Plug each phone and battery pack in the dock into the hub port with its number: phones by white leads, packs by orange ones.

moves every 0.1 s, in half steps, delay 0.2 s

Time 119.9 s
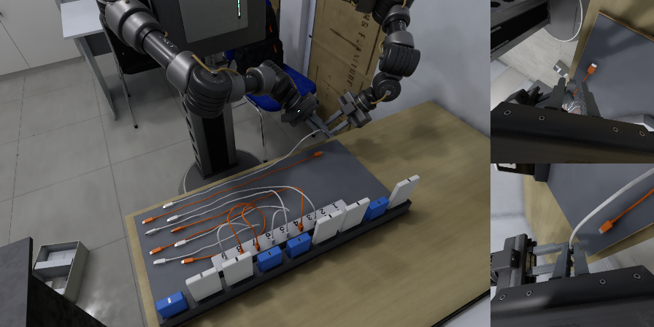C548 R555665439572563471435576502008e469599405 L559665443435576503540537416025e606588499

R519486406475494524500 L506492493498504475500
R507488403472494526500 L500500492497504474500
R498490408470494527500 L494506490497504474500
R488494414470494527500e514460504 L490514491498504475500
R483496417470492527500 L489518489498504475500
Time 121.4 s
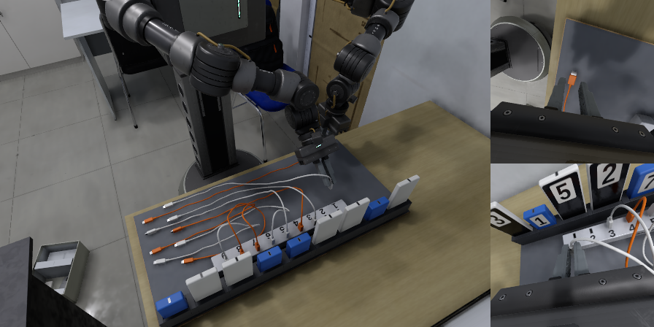C548 R550666381536567435409509459008e474587407 L555676437492600501544504410025e596585479

R513512466e498518506 L499524502e493516494
R507506488 L500510500
hold
hold
hold
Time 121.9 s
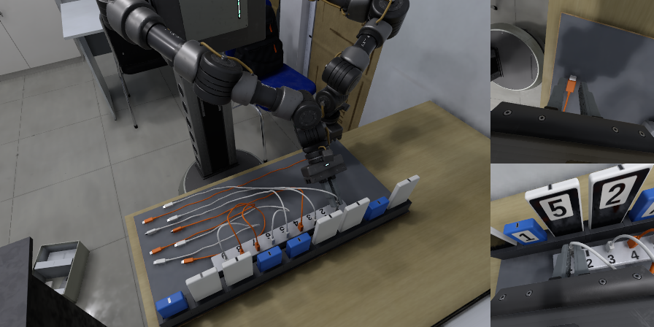C548 R552671368533564431410500457008e475593409 L554683436500600500543500410025e592587474

hold
R486502492 L500510500
R472504482 L500520500
R468510479 L498526501
R477512486 L498522499498500499500
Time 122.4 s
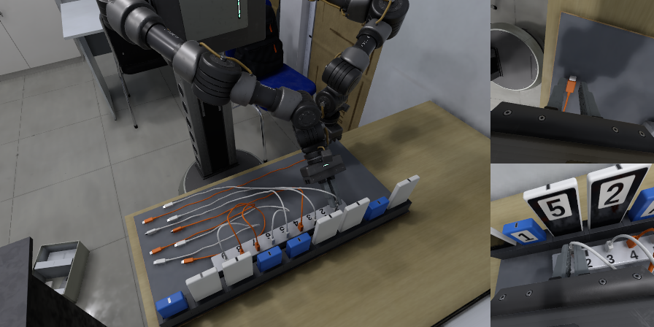C548 R551671368533564431410500457008e474593408 L554685436500600500543500410025e592587474

R488512493 L500516500
R497510497 L502510501498500499475
R500510500 L500504500500500500500
R499512502
R498516499
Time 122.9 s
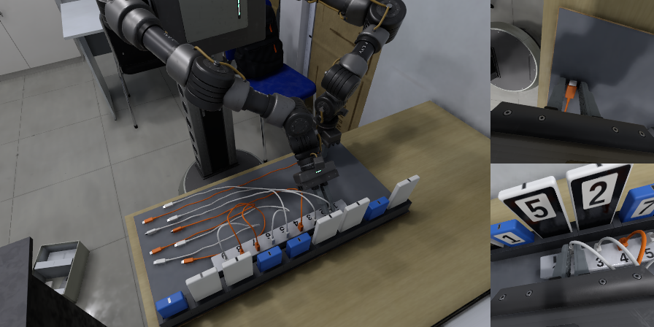C548 R547674365533564431410500457008e470594404 L554689436500600499543499410021e592591474

R499522502
R500528500
R500534500
R501532498
hold
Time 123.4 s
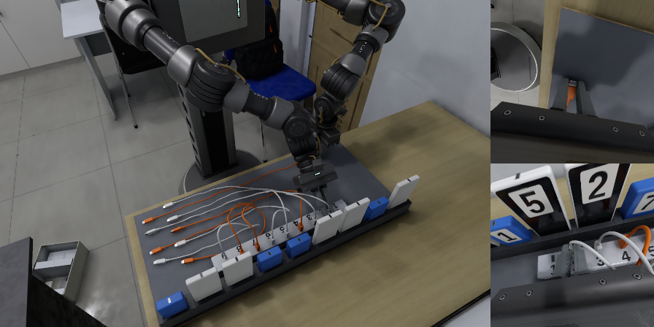C548 R547676365533563430410500457008e471596406 L553689436500600499543499410015e591591474

hold
hold
hold
hold
L506504493
hold
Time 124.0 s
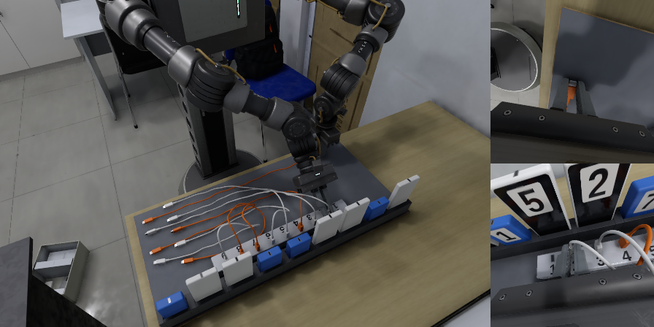C548 R547677365533563430410500457008e471597406 L553689437500600499543499410015e591591474

L506504493
hold
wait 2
R500514500
R500502500505500503512
R499500502
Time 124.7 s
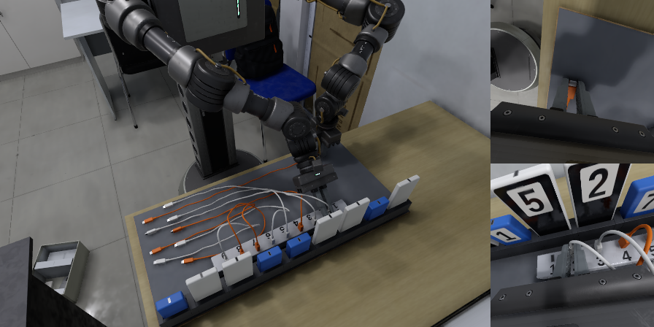C548 R547677365533563429410500457008e471597406 L554689436500600499543499410015e591591474

R499500502
hold
R499496502
R491484516
R482470535501500498500
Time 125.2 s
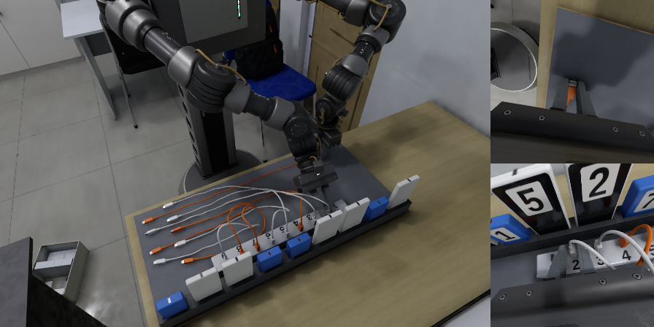C548 R547677365532565431410500457020e471596406 L554689436500600500543500410015e591591474

R476456560508502492500
R471450577518504488500
R471448592523506483500
R474454599526506482500
R476462603526506482500
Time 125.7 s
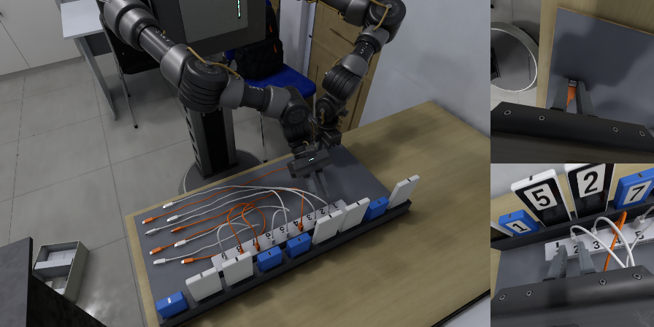C548 R543669376535567434409506458020e466592400 L554689436500600500543500410015e591591474

R480464606526506482500e504494501
R483470611526506482500e524466511
R484474614528506481500e533442515 L500498500
R485484610530506481500e536434522 L498476499498498506500
R488490607530506481500e532452521 L495454497499498512500
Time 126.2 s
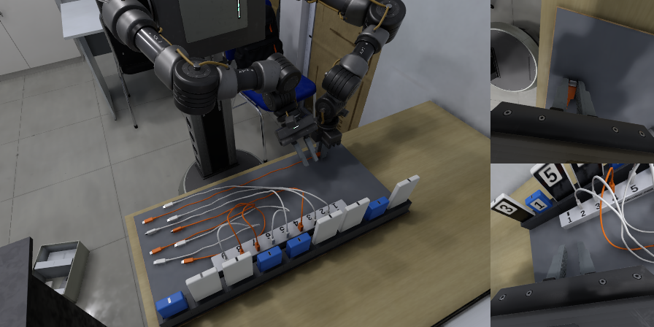C548 R537659402544573447411529466020e465589398 L554689436500600500543500410015e591591474

R494500594532508480500e513490512 L491446495500496523500
R500508579532508480500 L489454495499494533500
R506518547528506481500 L487462494498492539500
R512522524523504483500 L486466492497492541500
R509516506515502490500 L484468491497494541500
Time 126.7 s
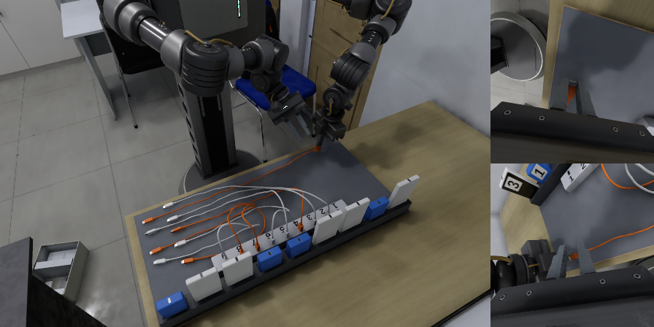C548 R536657426555575463416551481020e470583401 L553680435486599499545505411015e596586479

R504508501 L482470489497494543500
L482476491497492541500
R500500500 L481480493497492541500
L480482490497492541500
L480486490497494541500
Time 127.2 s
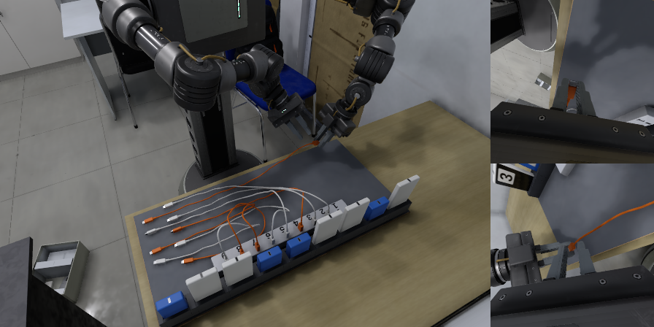C548 R537660429560574471421560489020e465588398 L549672433454589496546520413015e602588490

L480488490497494541500
L482490491498492539500
R502504499 L485494494498494531500
R507510496 L489498495498496522500
R512516493 L493498496499498512500
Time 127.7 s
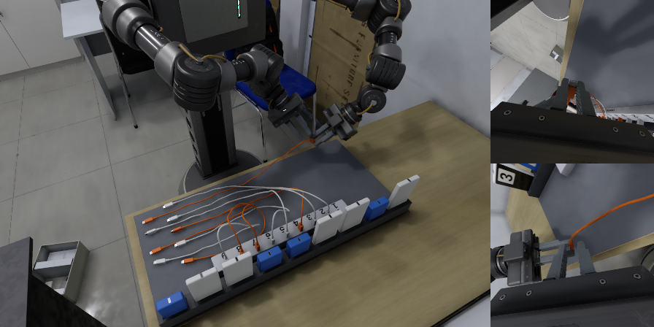C548 R537660429560574471421560489020e465588397 L544669431427568491542534416015e603596495

R515520492
R514518493
R511514497
R507508498
hold
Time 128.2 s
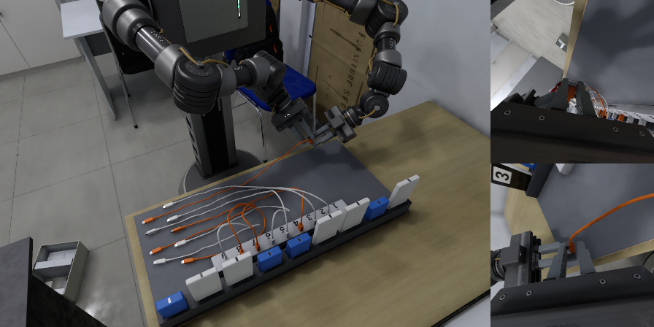C548 R540664427560574471420559489020e464591398 L542668430420560489540538416015e602599496

L500500500
hold
hold
hold
hold
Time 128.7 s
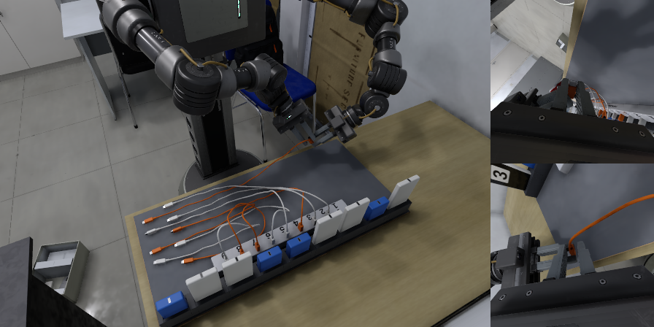C548 R541665427560574471420560489020e464591398 L543668430421560489540537416015e602599496

L497498503
L495498503
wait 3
R500500500500500500480
hold
hold
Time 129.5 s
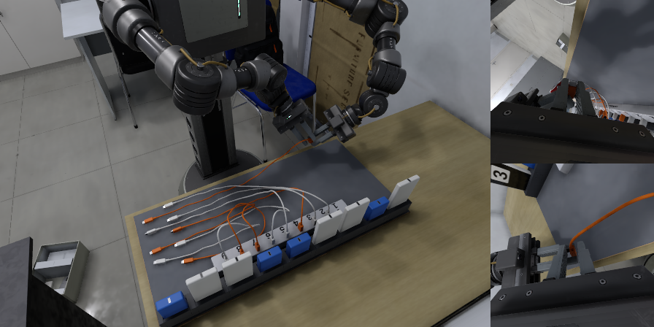C548 R541665427560574471420560489020e464591398 L542668430421560489540537416015e602599497

hold
hold
hold
L499500502500500500510
hold
hold
